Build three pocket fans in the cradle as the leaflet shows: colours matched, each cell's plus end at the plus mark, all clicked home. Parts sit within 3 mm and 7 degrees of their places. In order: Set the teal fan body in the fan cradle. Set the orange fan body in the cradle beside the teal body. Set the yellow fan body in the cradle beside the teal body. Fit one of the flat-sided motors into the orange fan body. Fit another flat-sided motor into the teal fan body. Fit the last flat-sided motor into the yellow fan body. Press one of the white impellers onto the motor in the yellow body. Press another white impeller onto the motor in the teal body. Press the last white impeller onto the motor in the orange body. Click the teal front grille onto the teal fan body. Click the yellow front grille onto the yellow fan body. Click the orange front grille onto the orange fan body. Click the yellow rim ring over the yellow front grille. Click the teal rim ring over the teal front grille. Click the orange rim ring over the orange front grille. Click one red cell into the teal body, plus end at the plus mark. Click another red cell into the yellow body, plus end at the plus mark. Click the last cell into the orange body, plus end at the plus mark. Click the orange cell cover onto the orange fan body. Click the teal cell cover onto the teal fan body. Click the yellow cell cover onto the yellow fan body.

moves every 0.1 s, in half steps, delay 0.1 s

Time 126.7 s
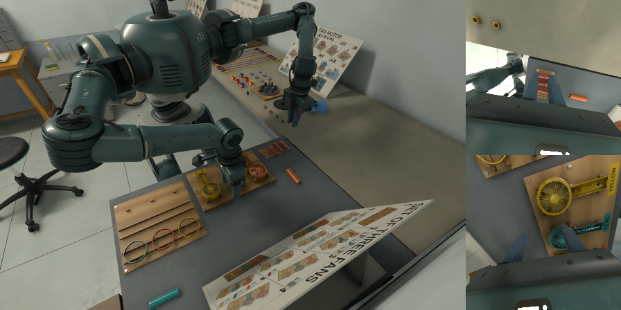C544 R490639353501600500457500590068e425561323 L556629427500600500546500411019e566554499

R422500431
R422502431499498503500
R425504432
R434506440500498500500
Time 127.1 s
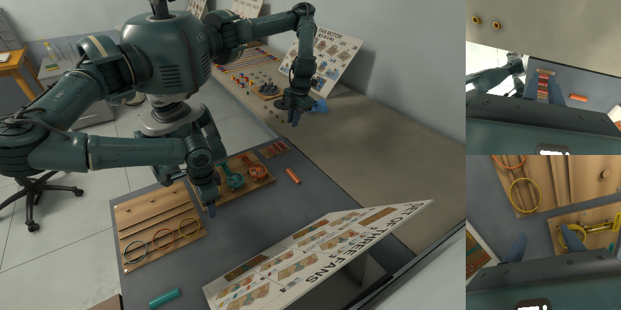C544 R475639339500600500456500590068e409561321 L556629427500600500546500411019e566554499

R446510453500496500500
R462512468e464500506
R479512482e486494503
R491508491e496500501
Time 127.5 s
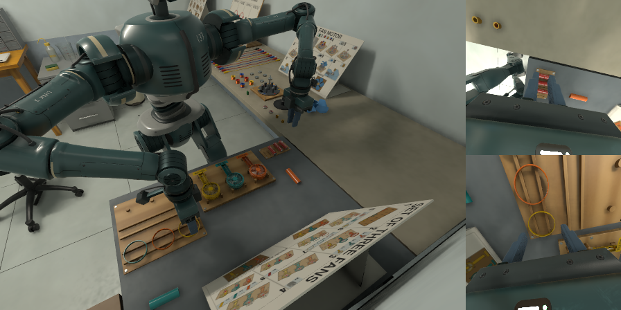C544 R465641330500600500454500589068e395561322 L555629427500600500546500411019e566554499

R497506497
R500502500500498500500
hold
hold
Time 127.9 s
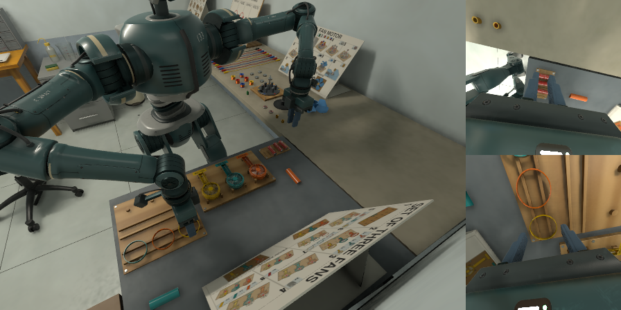C544 R464642329500600500454500589068e394561322 L556629427500600500546500411019e566554499

R500500500
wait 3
R500510500
R500518500
R500522500
R500522500
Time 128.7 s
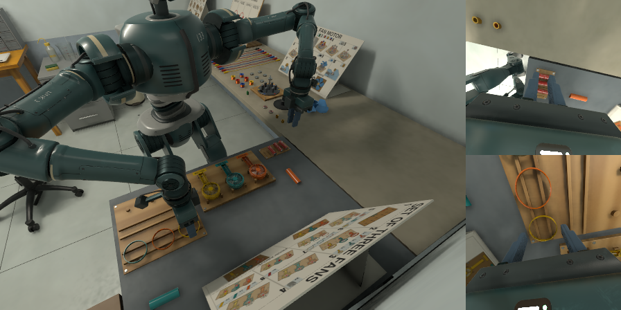C544 R464644330500600500453500589068e395562322 L556629427500600500546500411019e566554499

R500518500
R500510500
R500506500
hold
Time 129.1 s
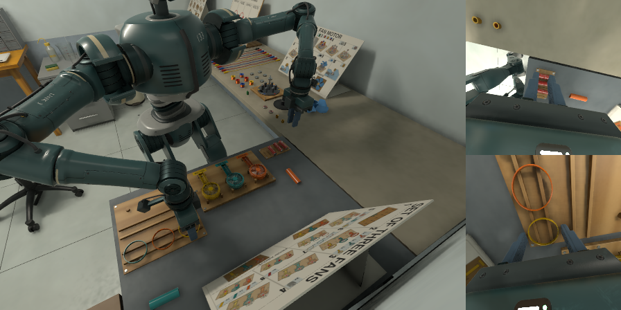C544 R464647329500600500454500589068e396564322 L556629427500600500546500411019e566554499

hold
hold
R500500500500500500460
R500500500500500500460
R500500500500500500460
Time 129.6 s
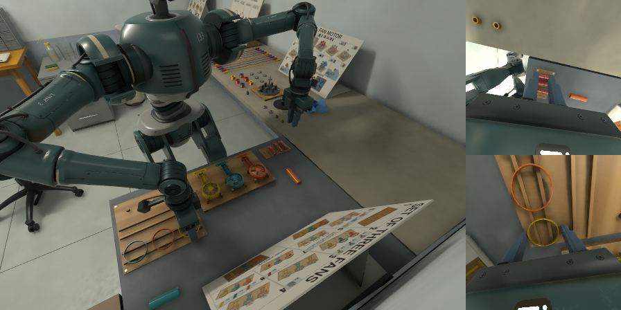C544 R464648329500600500454500589064e396564322 L556629427500600500546500411019e566554499

R500500500500500500490
R501488504500500500490
R503466509500500500490
R513454525
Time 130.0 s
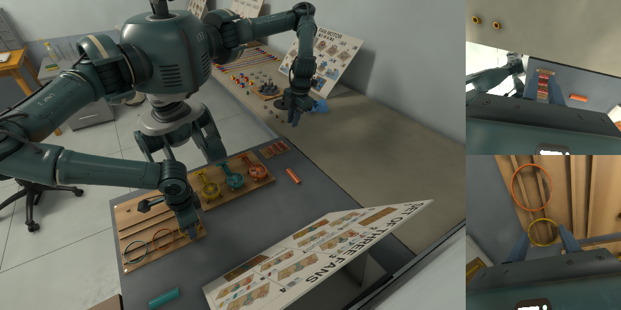C544 R464647330500600500453500589059e395564322 L556629427500600500546500411019e566554499

R527454550500502500500
R539464572
R545476584e570486496
R543490585e573490497
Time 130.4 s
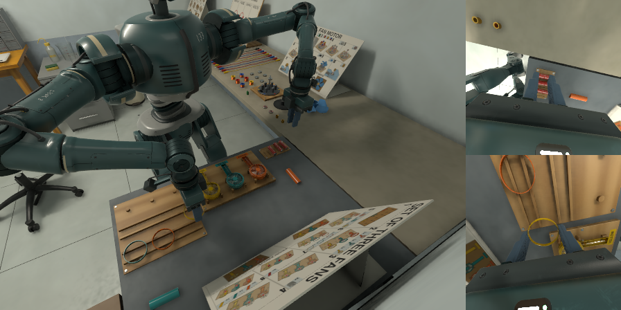C544 R469638340500600500454500589059e400560321 L556629427500600500546500411019e566554499

R537498574e568500501
R527504554e554502503
R518506536e539504504
R511508520
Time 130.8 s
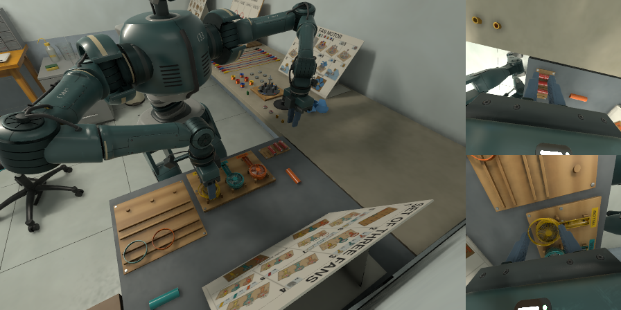C544 R478637356500600499454500589059e417559321 L556629427500600500546500411019e566553499

R504506507
R501504502
hold
hold
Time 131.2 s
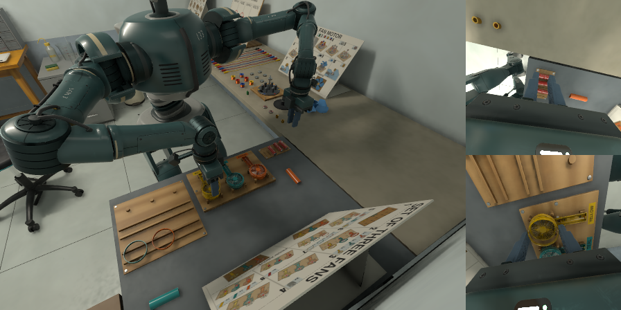C544 R479638358500600500454500589059e418560322 L556629427500600500546500411019e566553499

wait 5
R497504499
R497508497
R497510499
R499510498
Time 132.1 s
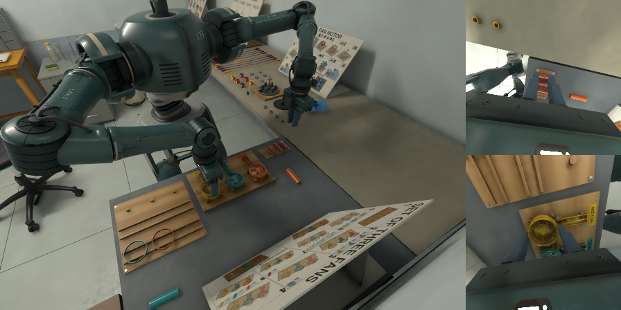C544 R478639358500600500454500589059e417561322 L556629427500600500546500411019e566553499

R500510500
R500510500
R500512500
R500516500
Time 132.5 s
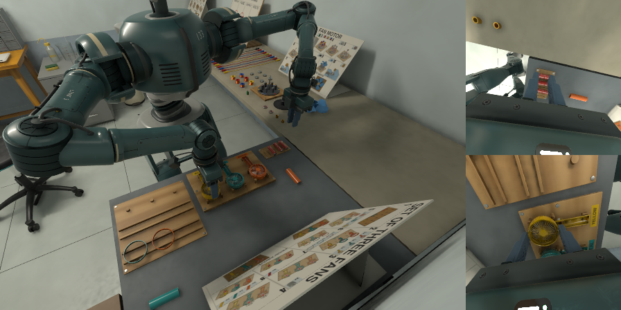C544 R478640358500600500454501589059e418562322 L555629427500600500546500411019e566553499

R500518500
R500518500
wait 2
R500512500
R500506500
R500504500
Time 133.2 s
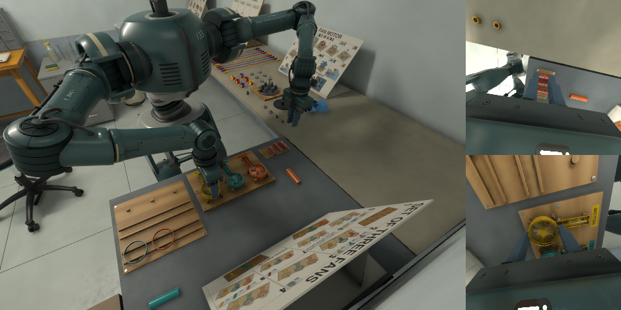C544 R478641358500600499454501589059e418562322 L555629427500600500546500411019e566553499

R500502500
hold
hold
R500502500501500502510
R500502500501500502509
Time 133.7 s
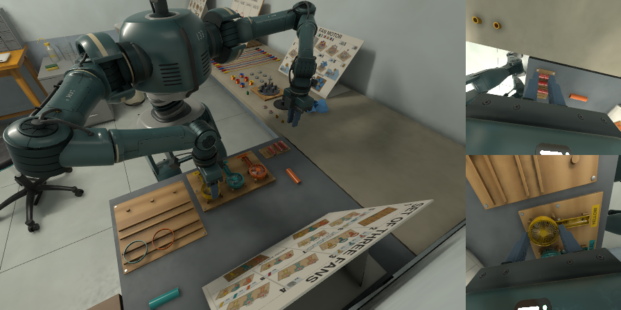C544 R478641358500600500454500589061e418562322 L556629427500600500546500411019e566553499

hold
hold
R501488502
R500466500
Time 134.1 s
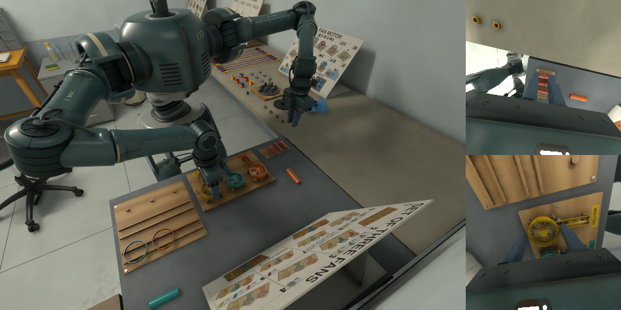C544 R478641358499600500454500589068e418562322 L556629427500600500546500411019e566553499

R487456487
R466460467
R448472450
R436484439
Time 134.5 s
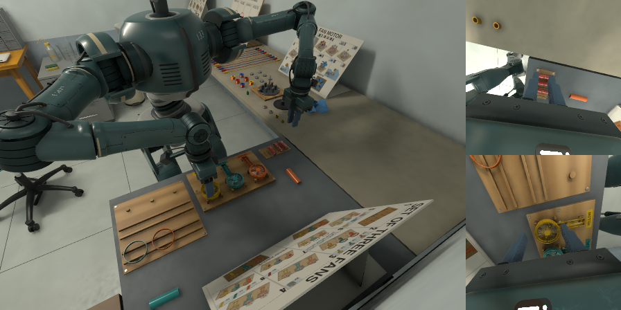C544 R473632353500600500454500589068e411558321 L556629427500600500546500411019e566553499

R432494434e404492511
R429500433
R430500435
R429500433498500501500
